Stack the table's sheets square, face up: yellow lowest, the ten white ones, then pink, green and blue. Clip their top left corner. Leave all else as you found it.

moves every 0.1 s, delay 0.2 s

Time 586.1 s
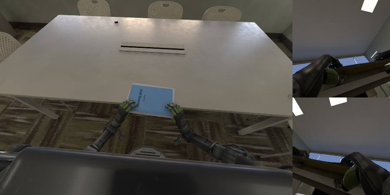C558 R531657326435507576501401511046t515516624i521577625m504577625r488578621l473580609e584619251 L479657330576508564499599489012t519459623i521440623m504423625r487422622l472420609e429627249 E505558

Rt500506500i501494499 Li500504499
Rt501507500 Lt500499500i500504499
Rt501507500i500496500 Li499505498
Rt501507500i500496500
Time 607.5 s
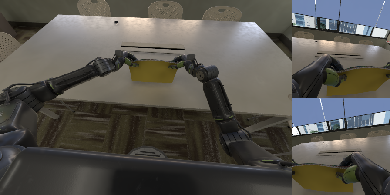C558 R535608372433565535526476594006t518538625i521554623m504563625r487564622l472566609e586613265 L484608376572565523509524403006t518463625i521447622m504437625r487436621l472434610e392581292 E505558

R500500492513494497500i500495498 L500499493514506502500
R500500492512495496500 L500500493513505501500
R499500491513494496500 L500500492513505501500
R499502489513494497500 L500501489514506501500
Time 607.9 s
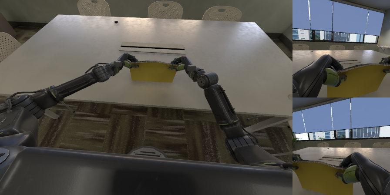C558 R535608370433562542515457589006t519537625i521553623m504563625r487564622l472566609e591612260 L484608374573562530500543410006t519463625i521447622m504437625r487436621l472434610e392587287 E505558

R499507483513496498500 L500506483514504501500
R498511476513498498500 L499512476513502500500
R497516470512499499500 L498516470512500499500
R496518468511500499500 L497518468511500499500
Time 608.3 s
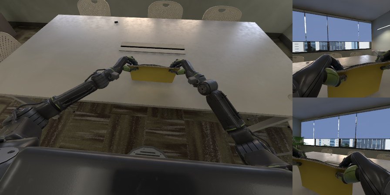C558 R534611364433556549507439579007t519537625i521553623m504563625r487564622l472566609e597611252 L483611368574557537493561421006t519463625i521447622m504437625r487436621l472434610e393599276 E505558

R497520467508500500500 L497521468508500499500
R497520468505500500500 L497521469505500499500
R497521469504500500500 L498522469504500499500
R497522469505499500500 L498522470505500499500
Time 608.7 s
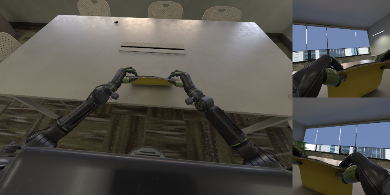C558 R533619351434549557506428570007t519537625i521553623m504563625r487564622l472566609e600612240 L482619355575550544493571430006t519463625i521447622m504437625r487436621l472434610e399613256 E505558

R498524471507499499500 L498524471507500499500
R498527473508500499500 L498527473508500500500e531517459
R498528475510500499500 L498529475510500500500e536515465
R498529477512499499500 L498530477512500499500e535511473
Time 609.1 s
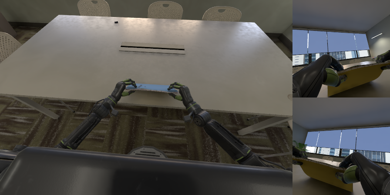C558 R532629338434545561505422563007t519537625i521553623m504563625r487564622l472566609e602611233 L481629343575545549494578437006t519463625i521447622m504437625r487436621l472434610e410621238 E505558

R499529481514499499500 L499529481513500498500
R499528485514500499500i499495498 L499528485514500498500
R498522490513500499500 L499523490514500499500
R499518493513499499500 L499518493513501499500
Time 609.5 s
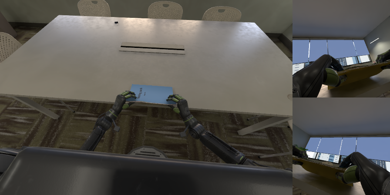C557 R531642329435534568504412547007t519537625i521553623m504563625r487564622l472566609e598614233 L480642334576534556496588453006t519463625i521447622m504437625r487436621l472434610e424625230 E505558

R499516495513499499500i500495498 L500516495512501499500e506503516
R499515496513500499500 L499516496512500499500
R499516497513500499500 L499516497513500499500
R500515498513500499500 L500515498513500499500
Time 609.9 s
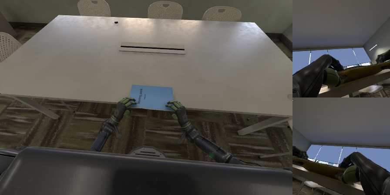C558 R531650326435520574502404528007t519537625i521553623m504563625r487564622l472566609e590619237 L480650331576521562497596471006t519463625i521447622m504437625r487436621l472434610e429627236 E505558

R500508499508500500500 L500509499508501500500i500505498
R500502499 L500502500503501500500
hold
R500499499
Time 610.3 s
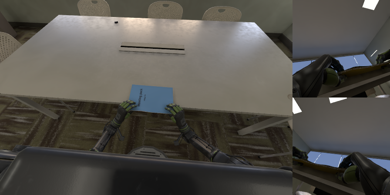C558 R531655325436509576502401514007t519536625i521553623m504563625r487564622l472566609e583621242 L480655330576510564499599486006t519463625i522448622m504437625r487436621l472434610e433628243 E505558

hold
Rt496495499i500510503m500499500r500499500l500499500 Lt497506499i499487504m500499500r500499500l500499500
R500500500t495480498i500526503m500511500r500510500l500511500 L500500499t495522499i498472504m500487500r500489500l501489500
R500501500501500499500t495475498i499528502m500513500r500513500l500512500 L500501499501500500500t495524499i498470503
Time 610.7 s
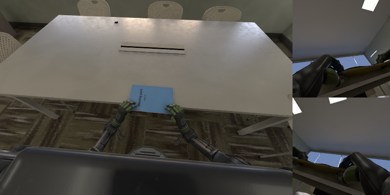C558 R531655325436510576502401514007t519536625i521553623m504563625r487564622l472566609e583621242 L480655330576510564499599486006t519464625i522448622m504436625r487436621l472434610e433628244 E505558

Rt499485499i500514500m500511500l500511500 Lt498513500i500487500r500490500l500490499
R499501500501500500500t501497500i500502500r500505500 L500501500501500500500t500502500i501500500
R499501500501500500500i500497500 L500502500501500500500t501498500i501504500
R500501500501500500500i500498500 L500502500501500500500
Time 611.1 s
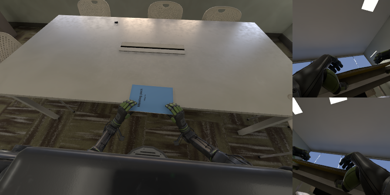C558 R531655325436509576501401513048t514515624i521579625m504576625r487576622l472578609e582622243 L480656330576509564499599487047t514485624i521420625m504424625r487424621l473422609e433628245 E505558

R500501499502500500500 L500501500501500500500i500501500
R500501498 L499500499501500500500
R506501491 L492500492
R513500481 L483500483
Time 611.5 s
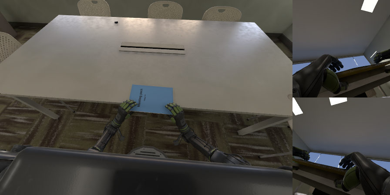C558 R531656325436507576501401511045t515517624i521577625m504576626r487577622l472579610e581622244 L480657330576508564499599489044t515483624i521423626m504424625r487423621l472421609e434628246 E505558

R516499476 L480500479
R517499475 L480500478
R517500476 L480500479
R516500477 L480500480
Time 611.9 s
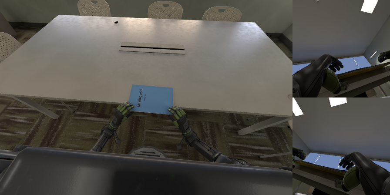C558 R536656317436508576501401511045t515517624i521577625m504576626r487577622l472579610e587621237 L473657323576508564498599489044t515483624i521423626m504424625r487423621l472421609e428627239 E505558

R516500478 L480500480
R516500478 L481500481
R510500486 L487500488
R503499495
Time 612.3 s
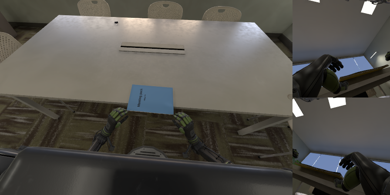C558 R544657307436508576501401511045t515517624i521577625m504576626r487577622l472579610e592618230 L464657314576508564498599489044t515483624i521423626m504424625r487423621l472421609e423625232 E505558

L500500500
hold
hold
hold
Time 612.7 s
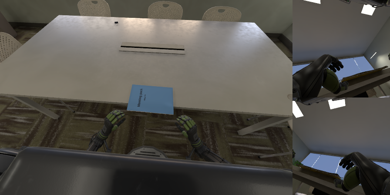C558 R545657305436507576501401510045t515517624i521577625m504576626r487577622l472579610e592618229 L462657312576508564499599489044t515483624i521423626m504424625r487423621l472421609e423625231 E505558

R499500501
L499500501
R499500501
hold
hold
